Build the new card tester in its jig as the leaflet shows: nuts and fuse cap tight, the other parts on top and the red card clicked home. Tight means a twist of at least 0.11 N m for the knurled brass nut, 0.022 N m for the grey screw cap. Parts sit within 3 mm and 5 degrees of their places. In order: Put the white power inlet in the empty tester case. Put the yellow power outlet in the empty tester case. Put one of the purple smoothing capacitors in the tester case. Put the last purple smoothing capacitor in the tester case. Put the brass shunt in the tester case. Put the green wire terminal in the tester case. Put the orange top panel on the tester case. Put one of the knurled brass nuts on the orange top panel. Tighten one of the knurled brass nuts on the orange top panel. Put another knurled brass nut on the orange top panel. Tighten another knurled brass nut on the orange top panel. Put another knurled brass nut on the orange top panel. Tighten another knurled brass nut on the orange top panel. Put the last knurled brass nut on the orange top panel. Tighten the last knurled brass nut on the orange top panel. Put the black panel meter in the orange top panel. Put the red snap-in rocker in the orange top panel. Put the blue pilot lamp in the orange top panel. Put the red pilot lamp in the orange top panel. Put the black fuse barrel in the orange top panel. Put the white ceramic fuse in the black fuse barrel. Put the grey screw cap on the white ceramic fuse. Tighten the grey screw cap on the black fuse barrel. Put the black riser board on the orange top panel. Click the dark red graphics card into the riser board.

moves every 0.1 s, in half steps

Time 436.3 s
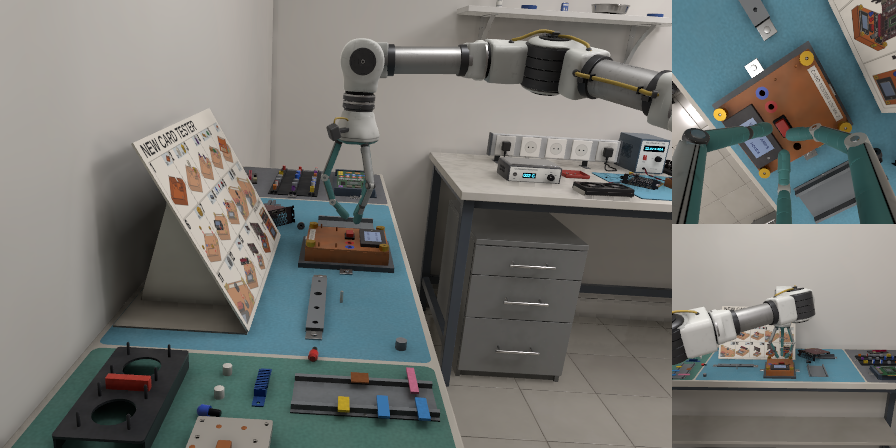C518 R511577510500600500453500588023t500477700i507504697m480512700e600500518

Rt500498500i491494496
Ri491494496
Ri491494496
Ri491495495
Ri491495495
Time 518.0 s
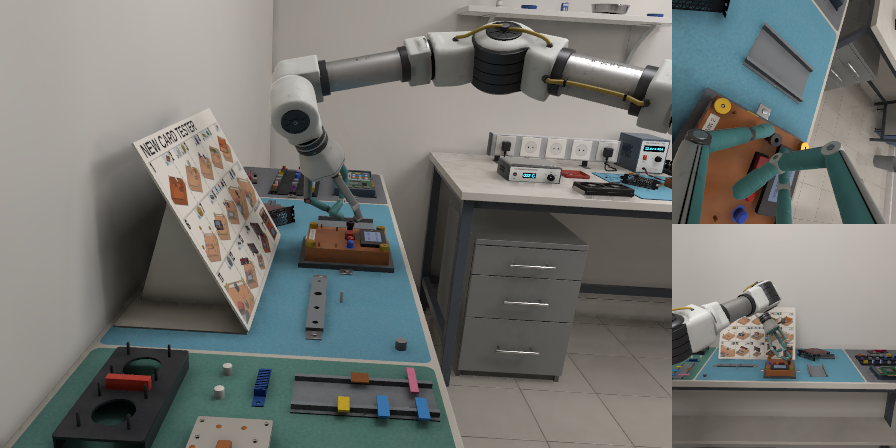C518 R510578519537575554592462489041t500480700i464479640m483510700e569499490

R503496499496500503500t500501500i547528557m501499500
R504496500491500509500i541524556
R505494503481500515500t500501500i543525543
R509492505471500521500i520511511m501500500
R511492508462500525500i511506504
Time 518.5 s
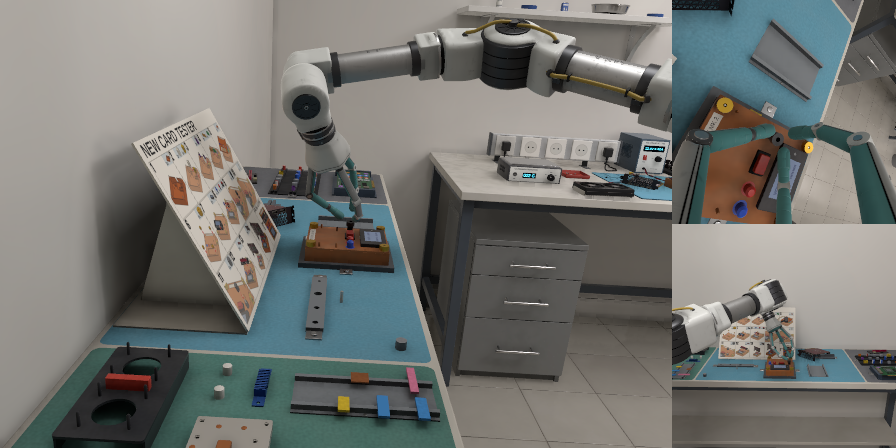C518 R511579519530584545595469494022t500481700i513507699m484509699e574497496

R513492509455500531500
R512492511451500533500
R512494511448500534500
R511494508453500530500
R511496508459500526500
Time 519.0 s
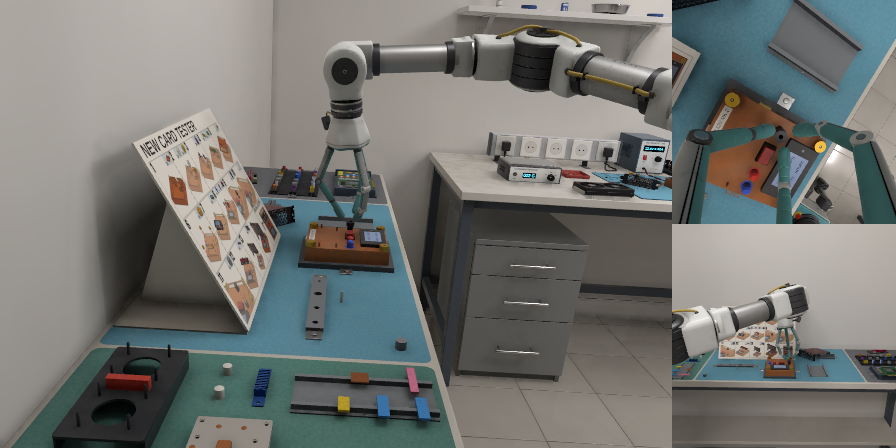C518 R511579520510598515599489500024t500481700i516509699m484509699e593499514

R509496505471500521500
R505496503481500515500
R503494499488500510500
hold
hold
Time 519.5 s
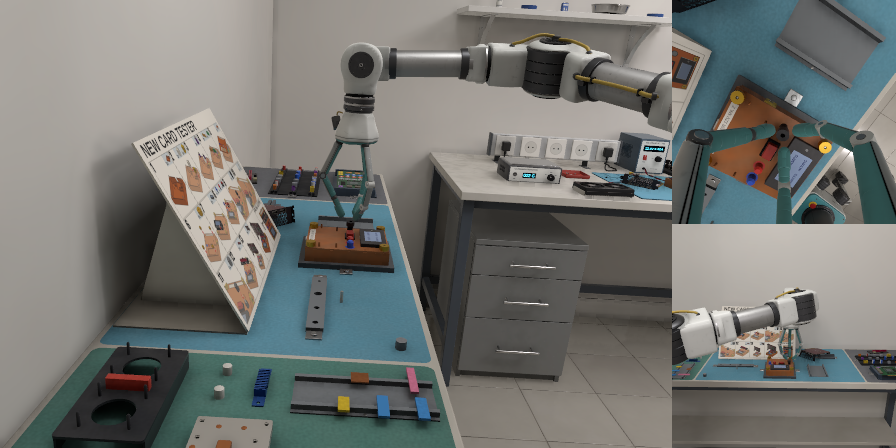C518 R511579520500600500600500501024t500481700i516509699m484509699e601502519

hold
R503500495t500505500i496498500m504497500
R504502493
R502504492t500505500i496498500m504497500
R502502492t500505500i496498500m504498500
Rt500505500i496498500m504498500
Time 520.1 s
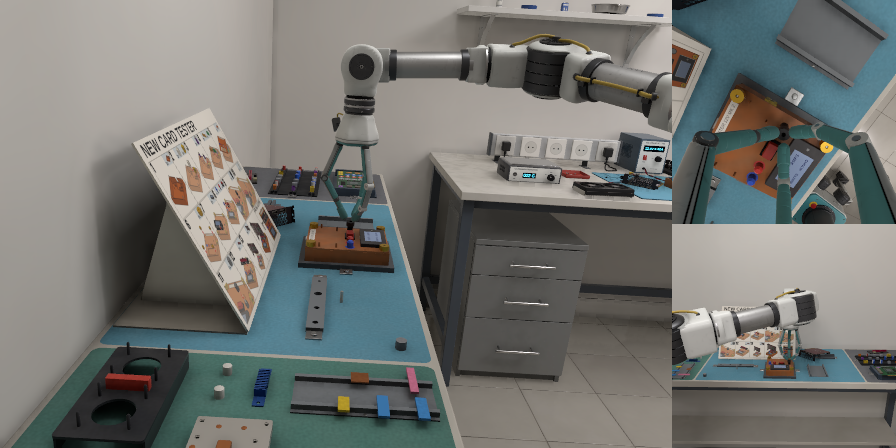C518 R511580519500600500600500501012t500488700i511507699m489506699e602502519

R503500495t500505500i496497500m504498500
R502502496t500505500i496497500m504498500
R502504496t500505500i496497500m504498500
R501502498t500505500i496498500m504498500
R503500499t500501500i499500500m501499500
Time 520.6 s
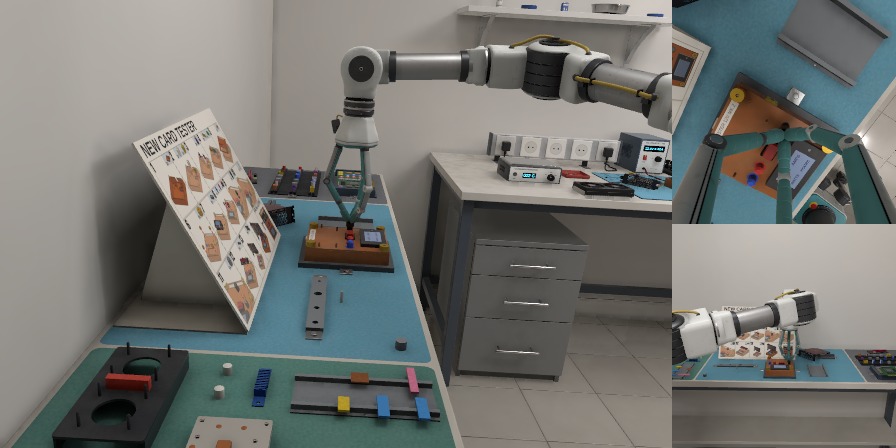C518 R511580519500600500600500501000t500494700i506503700m494504700e601502519

R502502501t500506498i494497498m506496498
Ri493496497m507496497
Rt500511496i487492495m514492494
R500502500t500517493i480488491m520488490
R501504498t500518492i479487490m521487489
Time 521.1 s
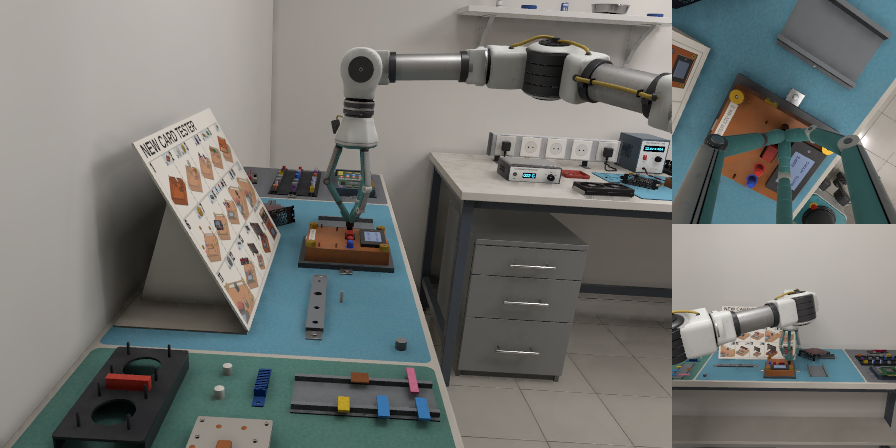C518 R511581519500600500600500501000t500496700i505503699m496503700e601503519

R501506498i479488490
R503508499
R503510499
hold
hold
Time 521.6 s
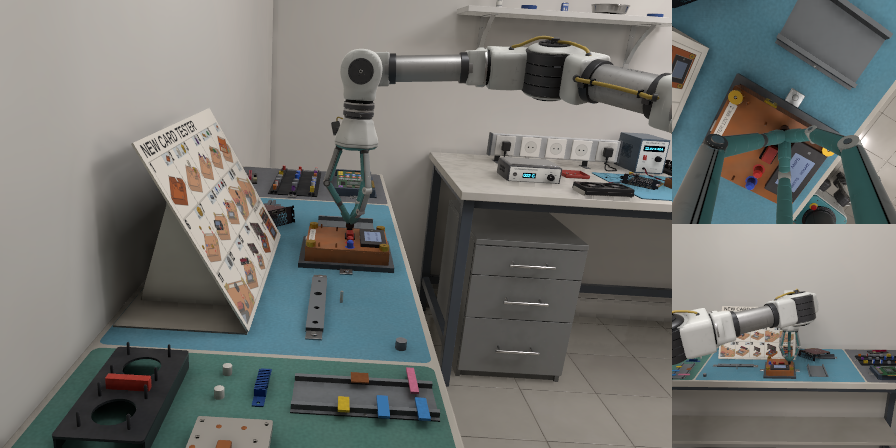C518 R511582519500600500600500501000t500497699i504503699m496503699e601503519

R501502498
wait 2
R501502498
R501506498
R501510498
R501516498
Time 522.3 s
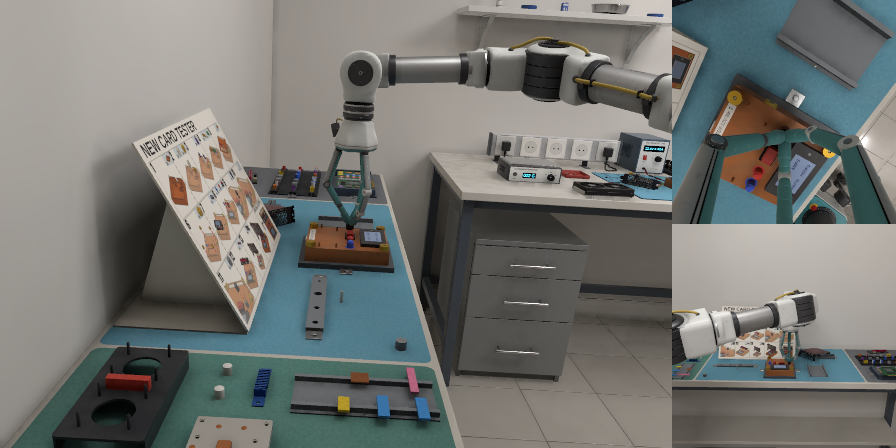C518 R511582519499600500600501501000t500497699i504503699m496503699e601503519

R501520498
R503524499
R503526499
R503526499
R503526499
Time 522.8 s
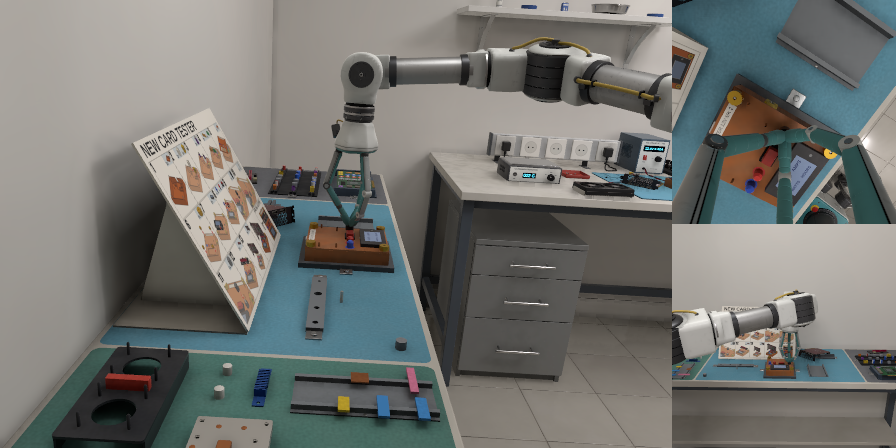C518 R511583519499600500600501501000t500497699i504503698m496503699e601504519

hold
hold
R503518499
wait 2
R503522499
R503526499
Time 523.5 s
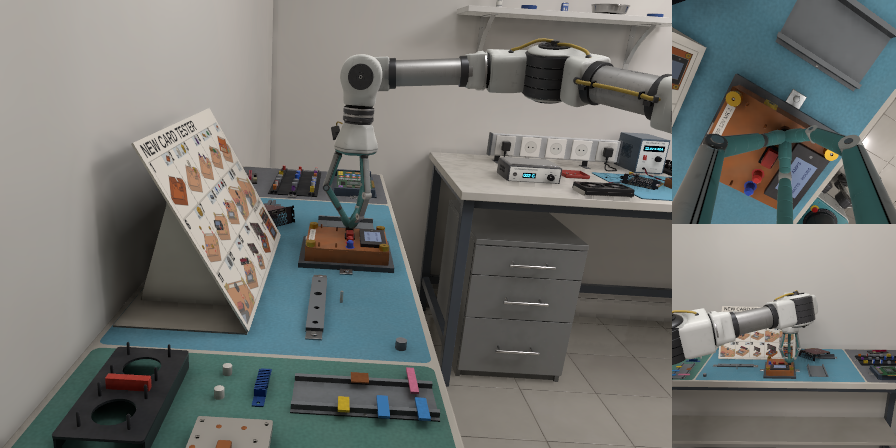C518 R511584519499600500600501501000t500497699i504503698m496504698e601504519

R502530501
R504534502
hold
R504534502
hold
hold
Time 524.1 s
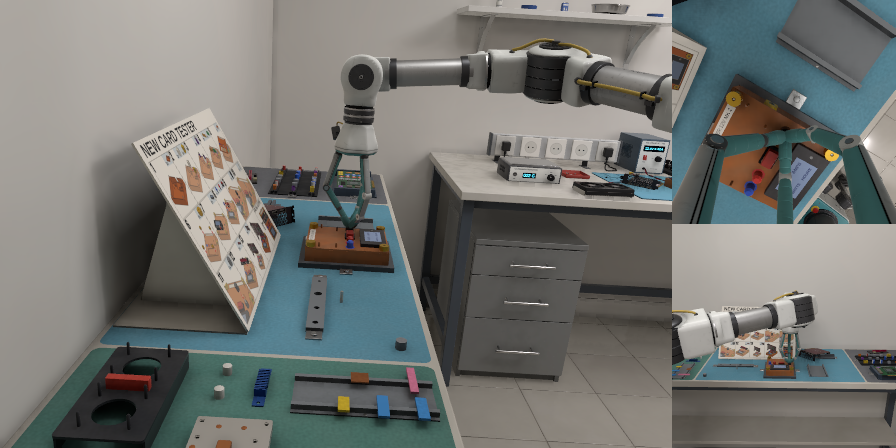C518 R511584519499600500600501501000t500497698i504504698m496504698e600505519

R504528502t500513495i482489492m517488492
R504520502t500502498i493495497m506495497e500498500
R503506499t500490500i506502500m493502500e498494499
R503490499t500486502i511505502m489505502
R504472497
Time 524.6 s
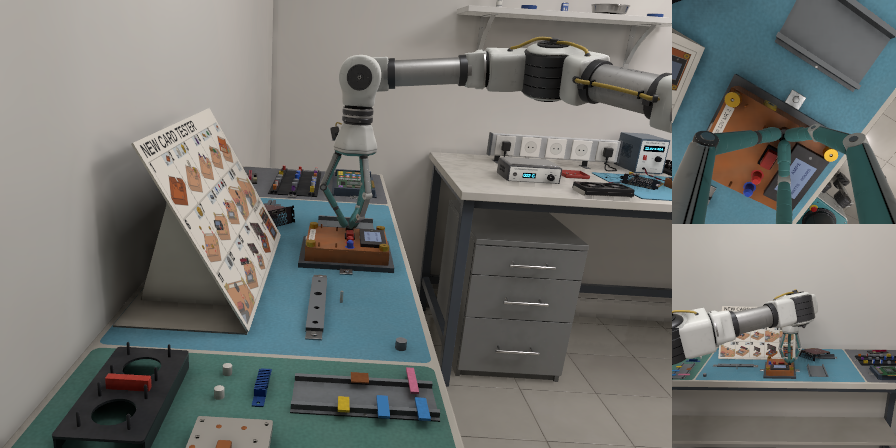C518 R511584519500600500600500501005t500489698i507504697m493504697e600503519

R504458497t500493502i509505503m490505503
R503456495500500500500t500498500m497501500
R503466495i501501500
hold
hold
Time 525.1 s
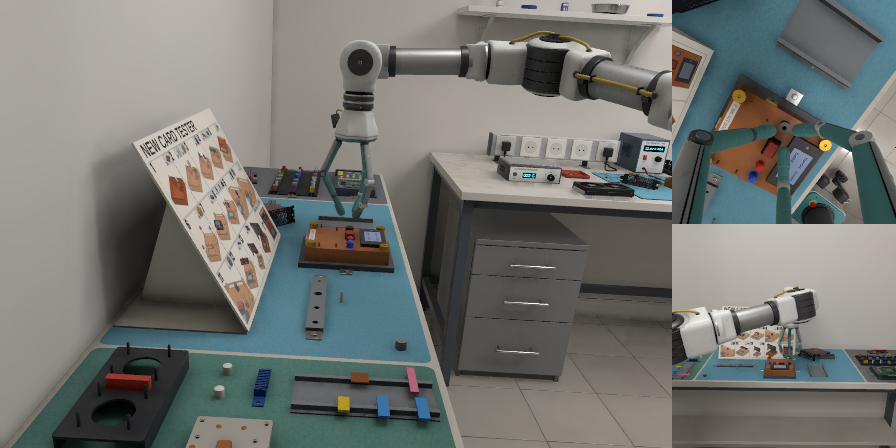C518 R511578519500600500600500501022t500482700i516509700m485508699e601501519

hold
hold
Ri499500500
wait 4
Ri490494497
hold
Ri490494496
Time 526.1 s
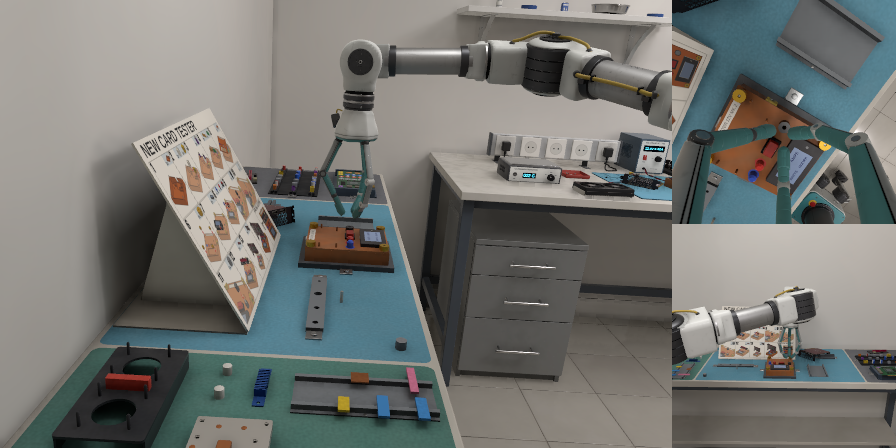C518 R511577519500600500600500501016t500482700i507505698m485508699e601501519

Ri491494496
Ri491494496
Ri491495495
Ri491495495
Ri491495495
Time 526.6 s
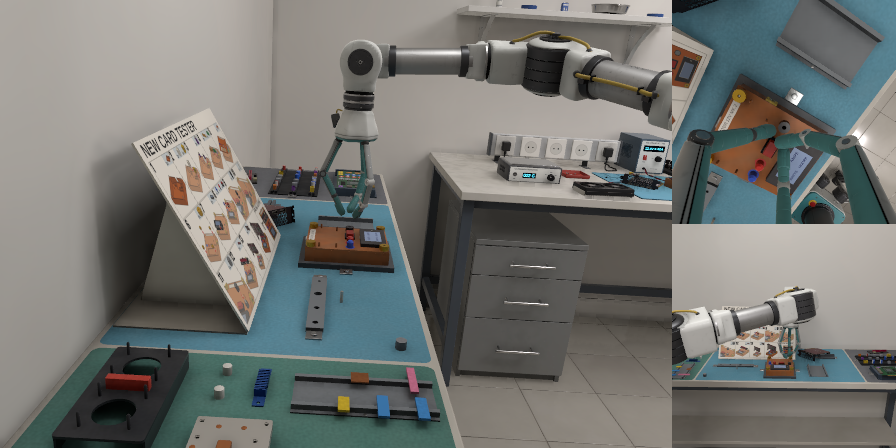C518 R511578519500600500600500501014t500482700i495497692m485508699e601501519

Ri491495495
Ri491495494
Ri492495494
Ri492495494
Ri492495494
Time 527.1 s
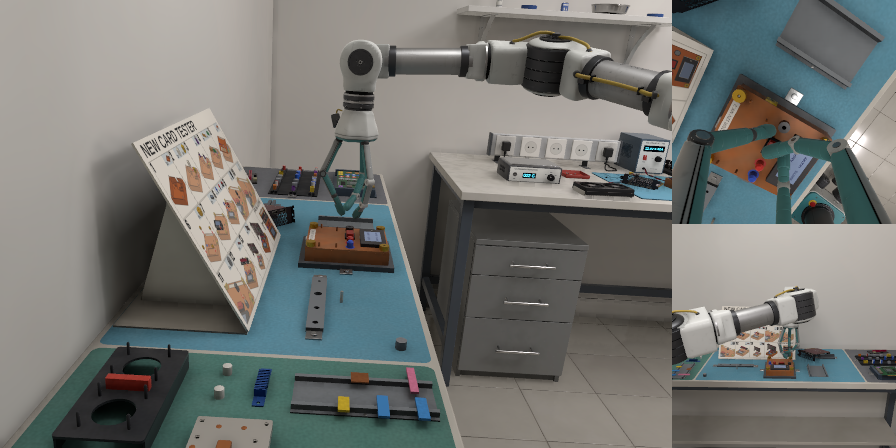C518 R511578519500600500600500501025t500482700i481489682m485508699e601501519

Rt500494500i499500497m494504500
Ri495497495
Rt500494500i496498495
R501498498t500498500i494497494
hold
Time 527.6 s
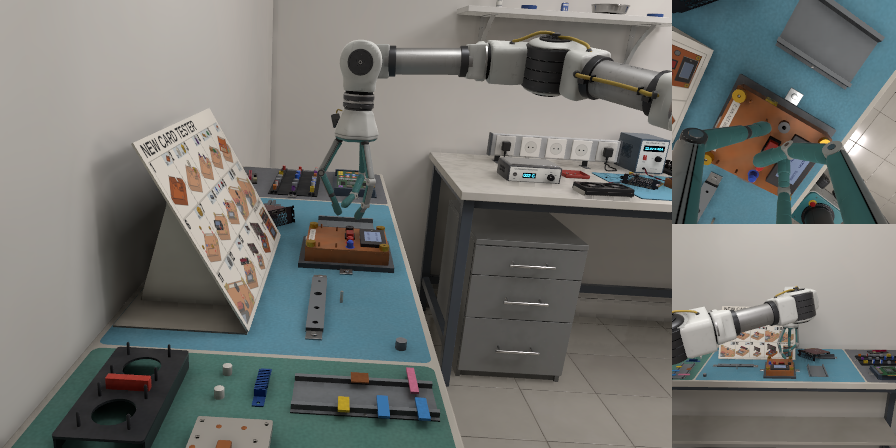C518 R511578519500600500600500501040t500476700i474485675m479512699e601501519

Ri498499496
Ri498499496
hold
Ri499499496
Ri499499496
Ri499499496
Ri498499496
Ri498499496
Ri499499496
Rt500493500i500500497m494503500
Ri499499496
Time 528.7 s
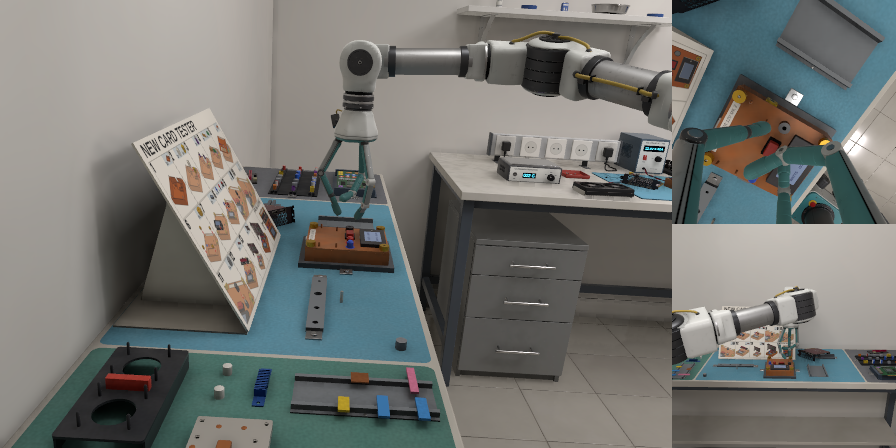C518 R511578519500600500600500501045t500475700i467481661m479512699e601501519

Ri499499496
Ri499499496
Ri499500496
Ri499500496
Ri499500496
Ri499499496
Ri499499496
Ri499500496
Ri499500496
Ri500500496
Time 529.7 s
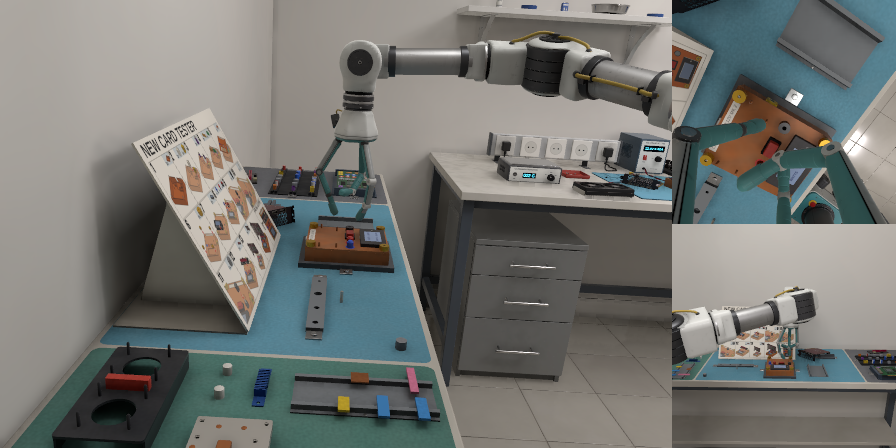C518 R511578519500600500600500501056t500469700i464480646m473515699e601501519

Ri500500496
Ri500500496
Rt500506500i500500496m506497500
Rt500505501i500500496m505498501
Rt500505501m505497501
Rt500506501m505497501
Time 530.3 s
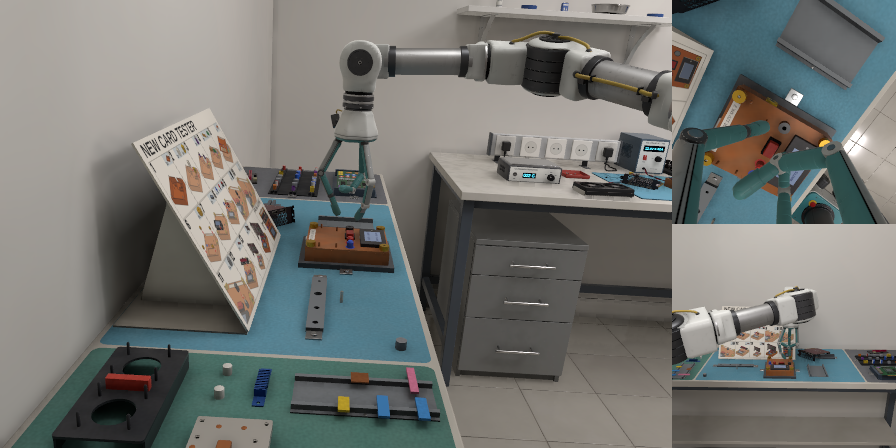C518 R511578519500600500600500501049t500474701i464479640m478513700e601501519

Rt500507500m506496500
Rt500508499m507496499
Rt500508499m507496499
Rt500506499
hold
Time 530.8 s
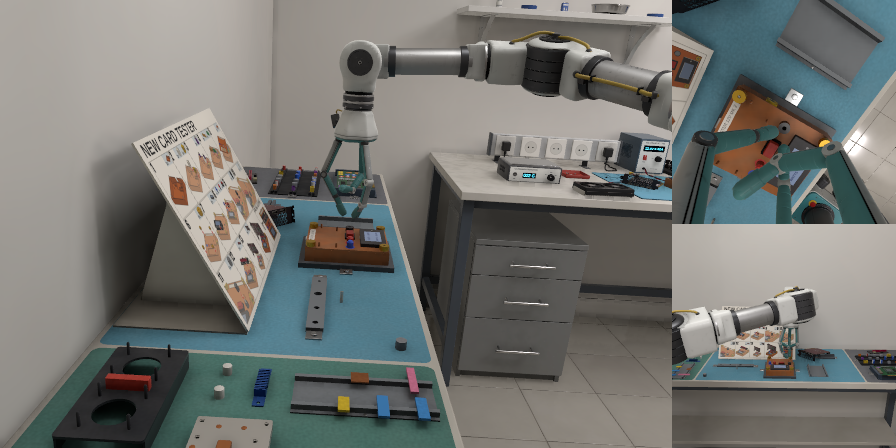C518 R511578519500600500600500501034t500486700i464479640m487507700e601501519

hold
R501482489498498499500
R500470478496494500500m501500500
R499470454489486499500
R498484431482476500500
R495502402474466498500
